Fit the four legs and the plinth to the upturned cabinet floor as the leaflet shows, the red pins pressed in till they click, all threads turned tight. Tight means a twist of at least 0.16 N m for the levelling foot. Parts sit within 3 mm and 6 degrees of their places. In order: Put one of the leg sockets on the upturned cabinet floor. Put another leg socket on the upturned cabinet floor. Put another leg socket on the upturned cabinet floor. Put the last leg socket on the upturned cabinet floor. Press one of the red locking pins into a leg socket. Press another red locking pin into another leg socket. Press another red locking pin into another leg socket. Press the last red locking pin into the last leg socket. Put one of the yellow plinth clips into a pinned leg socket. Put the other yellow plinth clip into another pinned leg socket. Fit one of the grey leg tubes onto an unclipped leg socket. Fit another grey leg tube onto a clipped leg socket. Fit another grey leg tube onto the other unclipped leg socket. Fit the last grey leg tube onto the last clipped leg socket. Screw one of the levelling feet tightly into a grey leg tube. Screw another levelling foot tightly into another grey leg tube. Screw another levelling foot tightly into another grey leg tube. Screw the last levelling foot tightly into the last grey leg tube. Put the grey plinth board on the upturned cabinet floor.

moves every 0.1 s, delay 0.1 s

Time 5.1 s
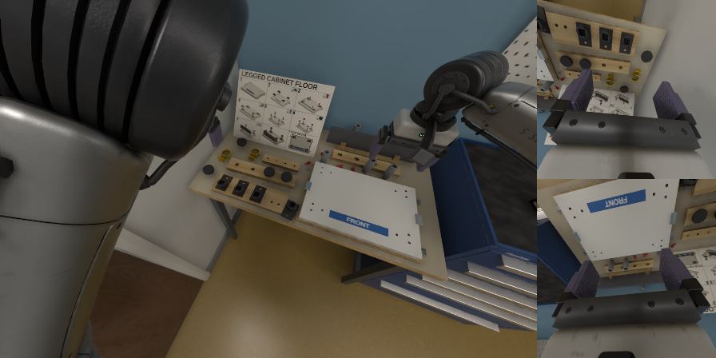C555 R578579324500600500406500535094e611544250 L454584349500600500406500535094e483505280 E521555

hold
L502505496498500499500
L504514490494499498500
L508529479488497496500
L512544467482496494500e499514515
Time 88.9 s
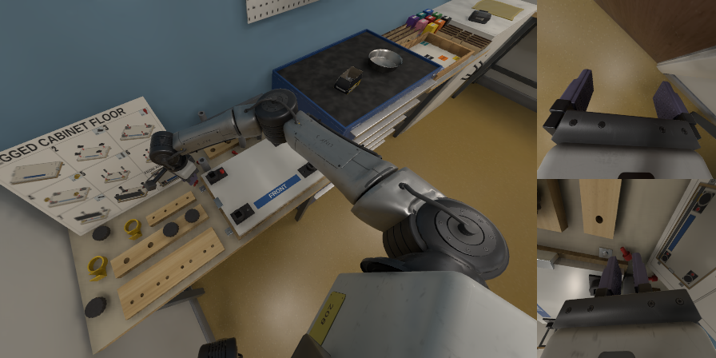C562 R429648328500600500413500550021e508582337 L461773149497584446408518534094e470656199 E449562

hold
R499500500500495500511
R499500501500488500500
R499500501500478500500
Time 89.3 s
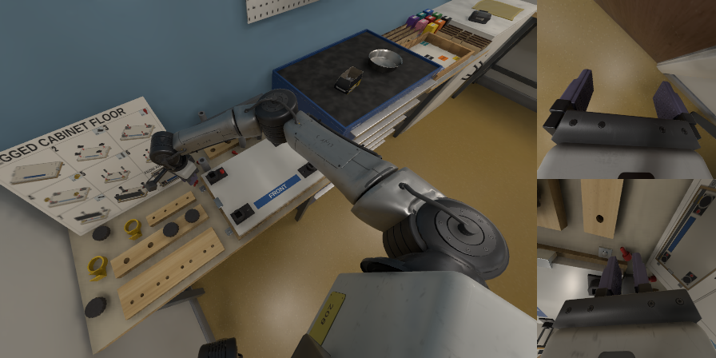C562 R429648328500600500409500542021e508582337 L461773149497584446408518534094e470657199 E449562

R499499501500470500500
R498498501500464500500
R498498501500461500500
R498499501500459500500
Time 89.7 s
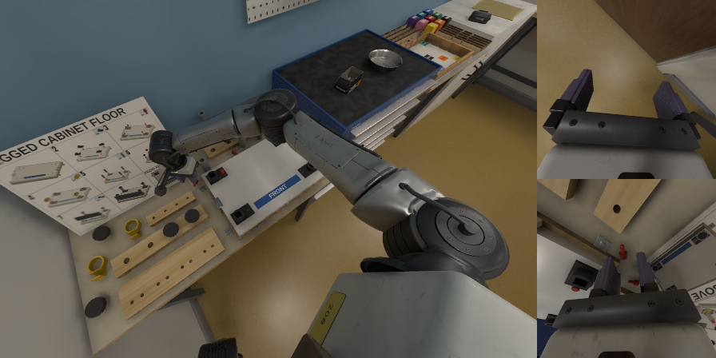C562 R428647328500600500400500501032e507582337 L461773149497584446408518534094e470657199 E449562

R498499501500459500500
R498498501500459500500
R498498501500459499500
R498498501500459499500
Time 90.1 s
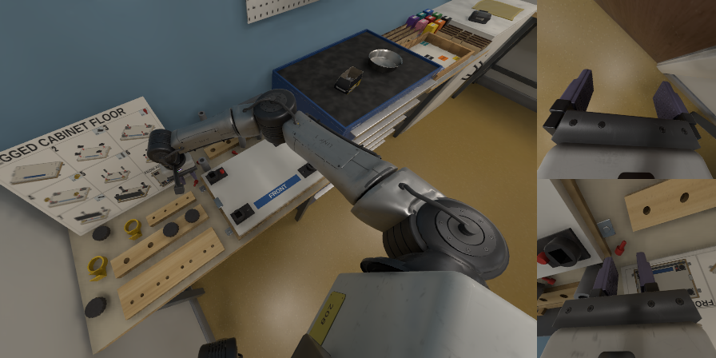C562 R428647329500600500422500438032e506581336 L461773149497584446408518534094e470657199 E449562

R499498500500460500500
R499499501500462500500e500496500
R499499502500465500500
R498499501500474500500
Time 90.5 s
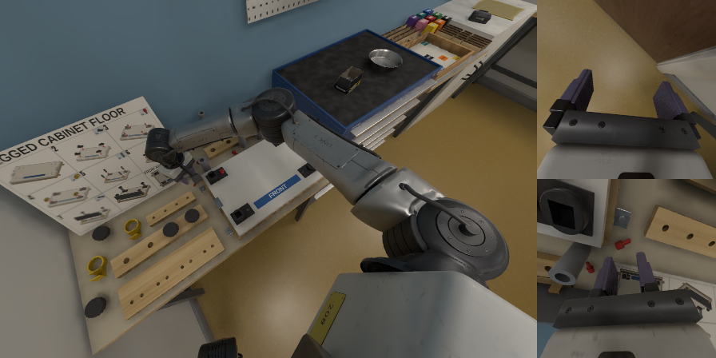C562 R427646329500600500461500408032e506580336 L461773149497584446408518534094e470656199 E449562

R499499500500484500500
R500500500500492500500
hold
hold
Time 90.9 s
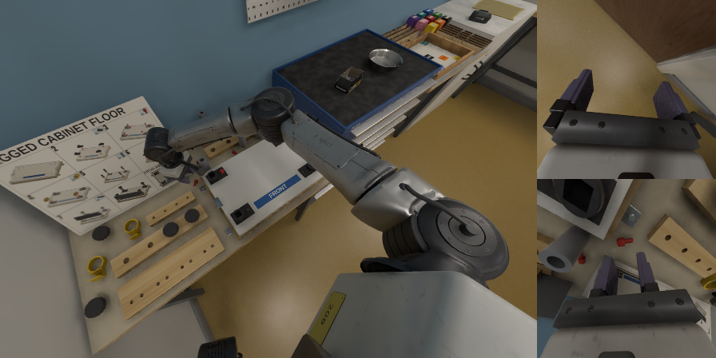C562 R427646329500600500482500402032e506580336 L461773149497584446408518534094e470656199 E449562

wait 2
R500502500
R500505500
R500506499
R501506499
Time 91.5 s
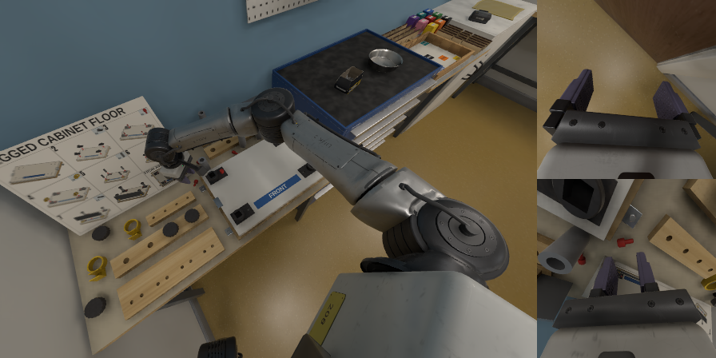C562 R427647330500600500481500402032e506580336 L461773149497584446408518534094e470656199 E449562

R501506500
R501506500
R501506500
R501506500
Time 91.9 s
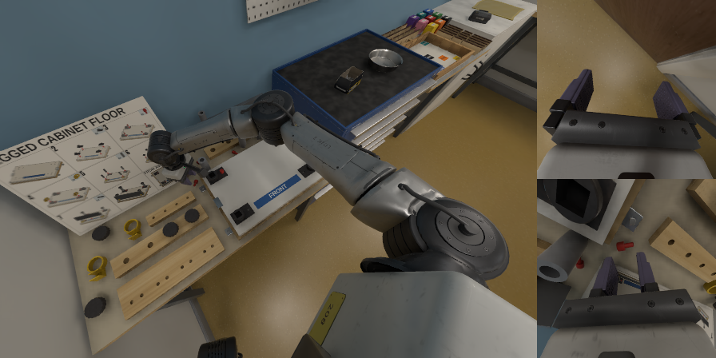C562 R427649329500600500481500402032e506582335 L461773149497584446408518534094e470656199 E449562

R500506500500499500500
R500505499
R500505499
R500506500
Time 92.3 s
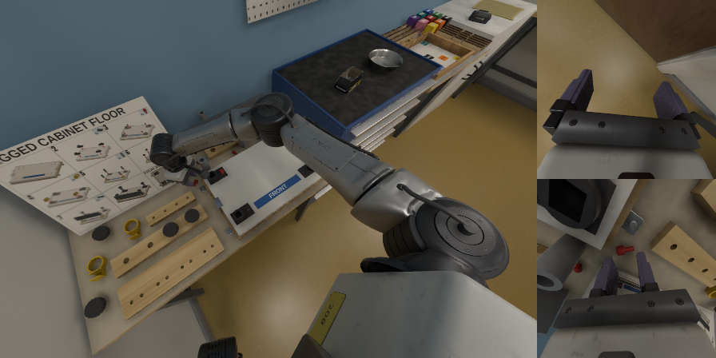C562 R427652329500600500482500402032e505583335 L461773149497584446408518534094e470656199 E449562

R500506500
R501506500
R501506500
R500506500
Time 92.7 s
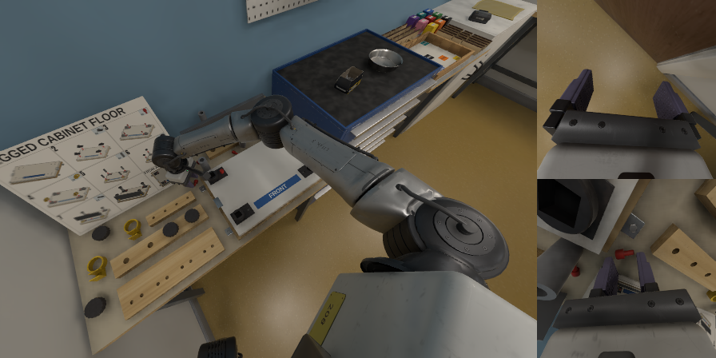C562 R427654329500600500482500402032e505584335 L461773149497584446408518534094e470656199 E449562

R500506500
R500506500
R500505500
R499504500
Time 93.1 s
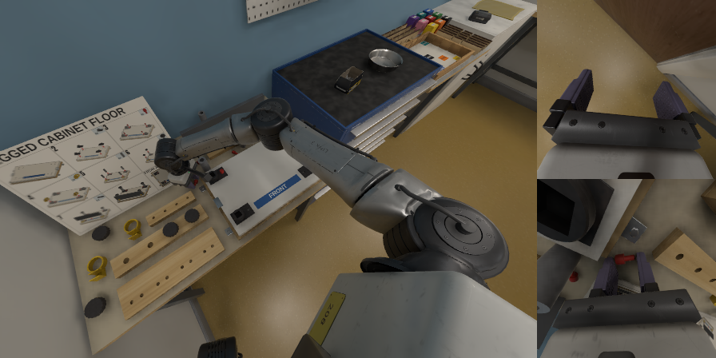C562 R428657329500600500482500402032e505586334 L461773149497584446408518534094e470656199 E449562

R499503500
hold
hold
hold
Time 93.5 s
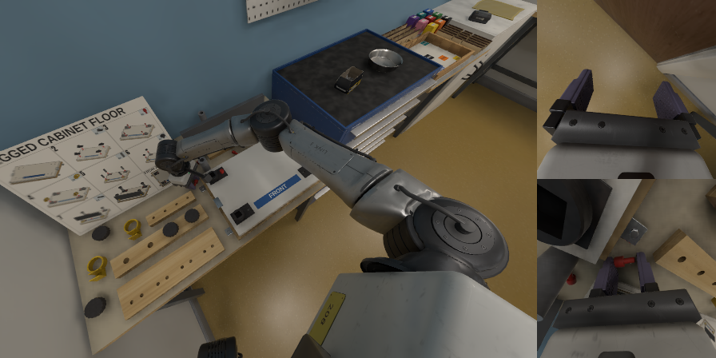C562 R427658329500600500482500402032e505587334 L461773149497584446408518534094e470656199 E449562

R500500500500500500497
R500500500500500500496
hold
hold
R500500500500500500497
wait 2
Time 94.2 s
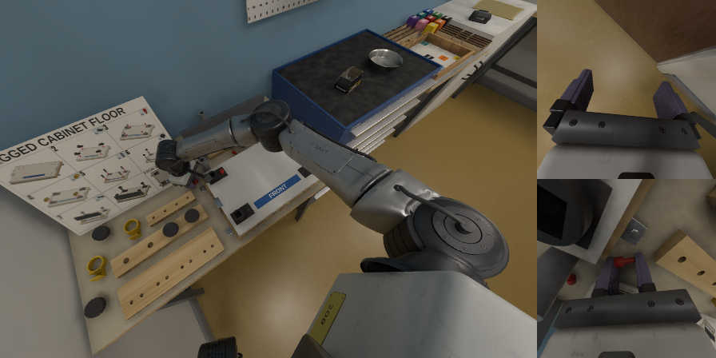C562 R427658329500600500482500402027e505587334 L461773149497584446408518534094e470656199 E449562

hold
R500496500
R500490500
R500479500
R501466500
R509460500500503500500
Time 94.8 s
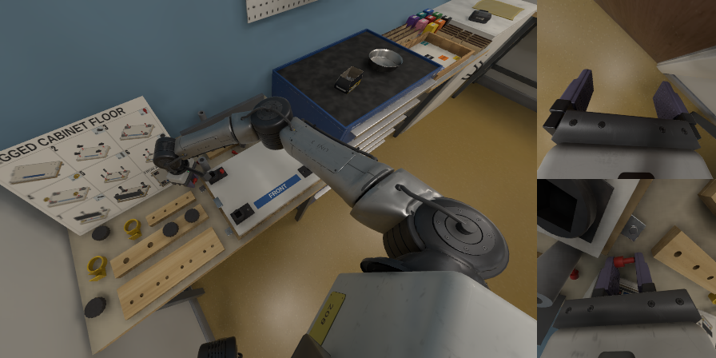C562 R427654329500600500482500402027e505584335 L461773149497584446408518534094e470656199 E449562

R521462499500506500500
R537472497500509500500
R552484495500513499500
R561495494499516499500
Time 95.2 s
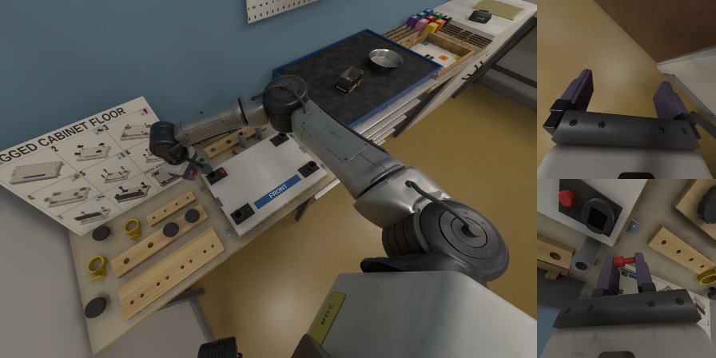C562 R436638328500600501475501403027e515575342 L460773149497584446408518534094e470656199 E449562

R564499493499517500500e554493522
R565501494499517500500e555495518
R565503494499517500500e555496514
R560510494499516499500e552502510
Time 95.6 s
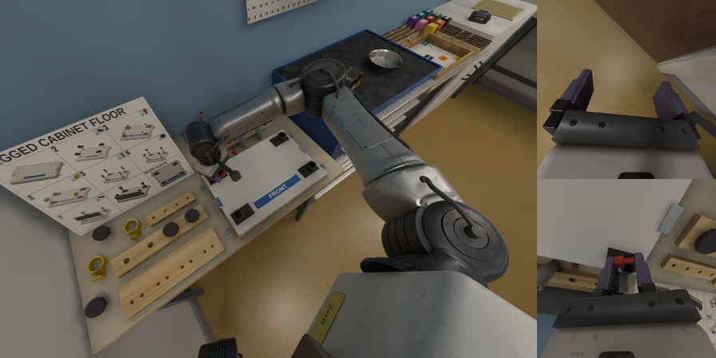C562 R462637326499600500453500412027e537572352 L461773149497584446408519534094e470656198 E449562

R550520494500513499500
R534524496500509499500
R518521498499505500500
R507514499
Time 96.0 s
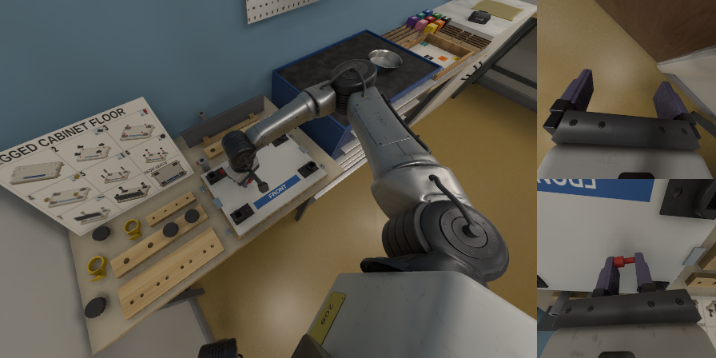C562 R483644324500600500437500423027e555575354 L461773149497584446408519534094e470657198 E449562

hold
hold
hold
R500502500
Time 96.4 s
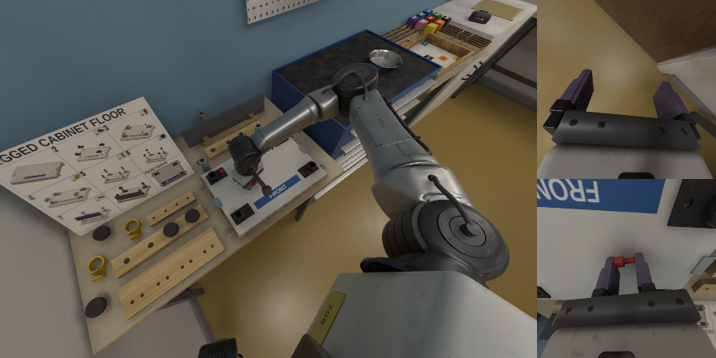C562 R485647323500600499435499424027e557577354 L461773149497584446408518534094e470657198 E449562

R500504500
R500506500
R500508500500500499500
R500507500
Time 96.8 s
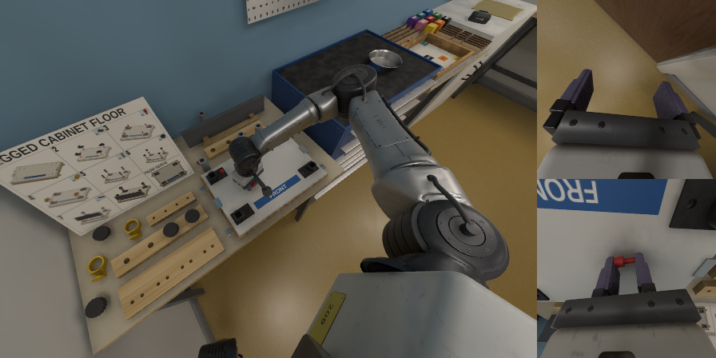C562 R485649324500600499435500424027e556578354 L461773149497584446408518534094e470657198 E449562

R499505500
hold
hold
hold
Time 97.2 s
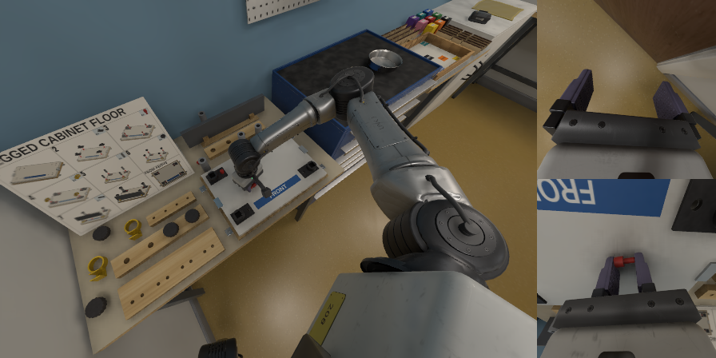C562 R484651324501600499435500424027e555579354 L461773149497584446408518534094e470657198 E449562

R500500501501500500508
hold
R500500500500500500500
hold
hold
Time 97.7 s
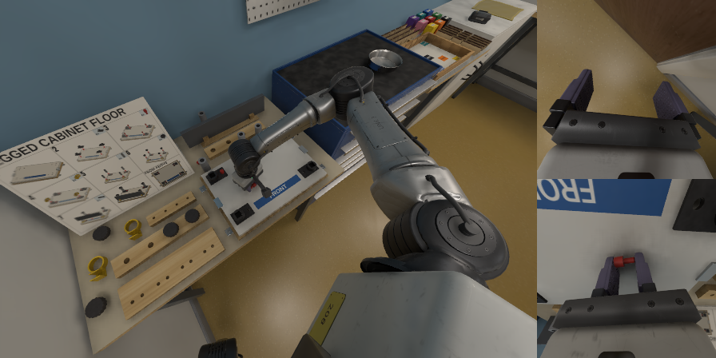C562 R484651324501600500435500424035e555579354 L461773149497584446408518534094e470657198 E449562

hold
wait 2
R500495500500500500497
R500491500500500500496
R500486500
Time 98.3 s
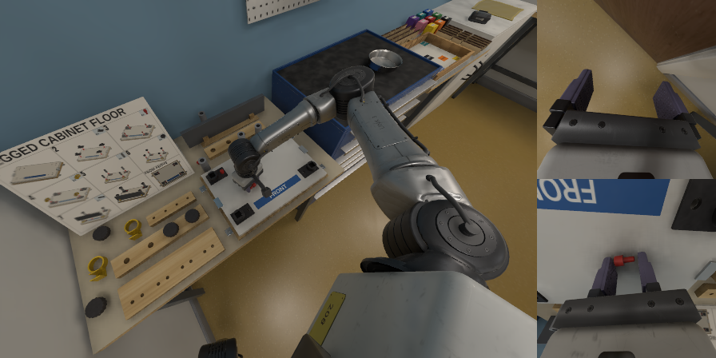C562 R484650324501600500435500424035e555578354 L461773149497584446408518534094e470657198 E449562

R500485500500502500500
R501489500500508500500
R502495501500516500497
R503499501500527500500
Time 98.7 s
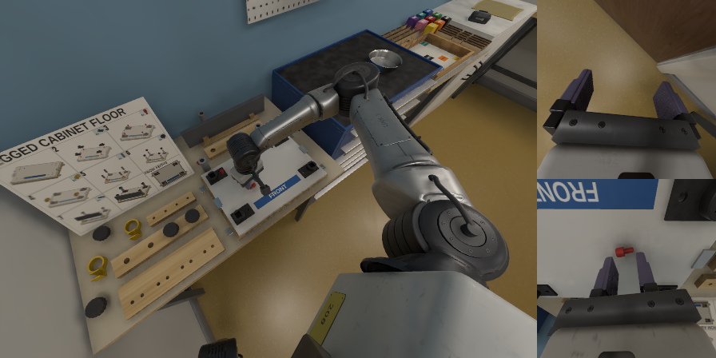C562 R485645324500600500430500429028e557576354 L461773149497584446408518534094e470657198 E449562

R505500501500537500497e504499500
R505500502500541500500e505500500
R505499502500542500500
R505500501500543500500
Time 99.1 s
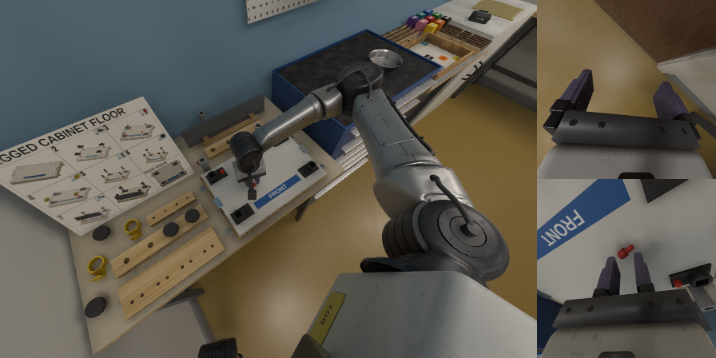C562 R487644325500600500403500475025e559576355 L461773149497584446408518534094e470657199 E449562

R505500501500543500500
R505500502500543500500
R505500502500541500500
R504500501500534500500e505500500
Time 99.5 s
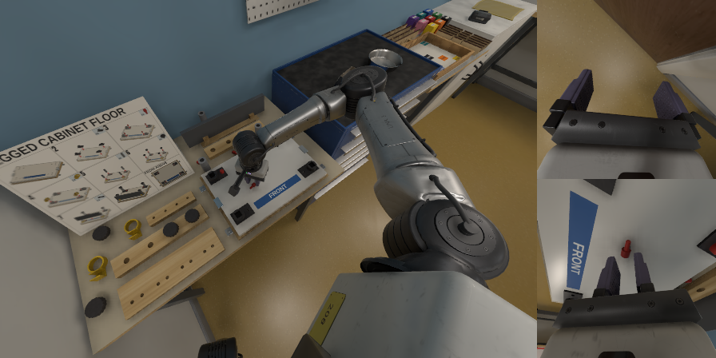C562 R489644325500600500407500537025e562578354 L461773149497584446408518534094e470656199 E449562

R503500501501526500500e502498500
R501503501501515500500
R501507500500506500500
R500511500
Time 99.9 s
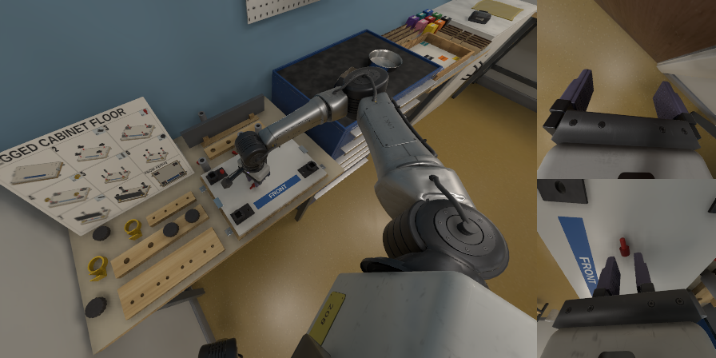C562 R490646325500600500424500565025e563579354 L461773149497584446408518534094e470657198 E449562

R500513500
R500511500
R500507500
R500504500
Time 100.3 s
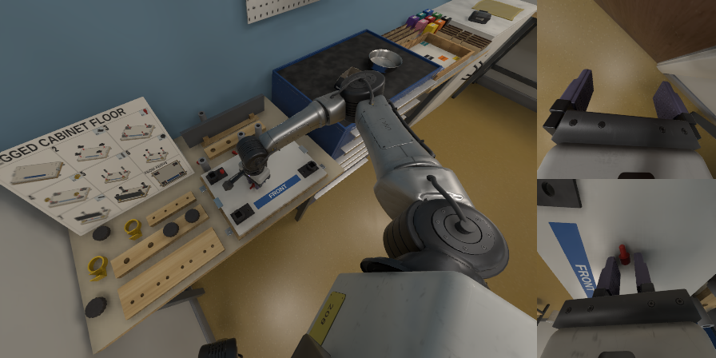C562 R490650325500600500424500565025e563581354 L461773149497584446408518534094e470657198 E449562

hold
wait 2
R500499500500500500497
hold
hold
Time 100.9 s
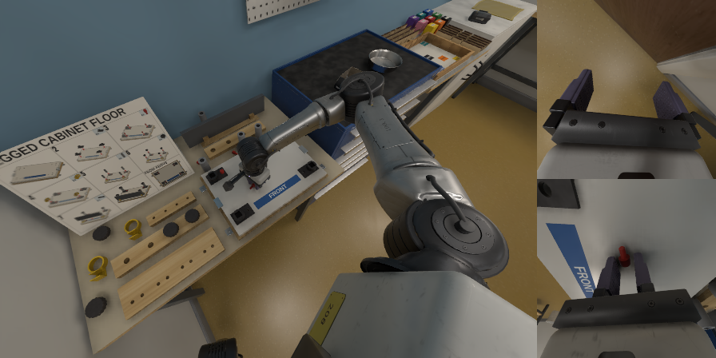C562 R490651325500600500424500565025e563581354 L461773149497584446408518534094e470657198 E449562

R500500500500500500497
hold
R500500500500500500497
hold
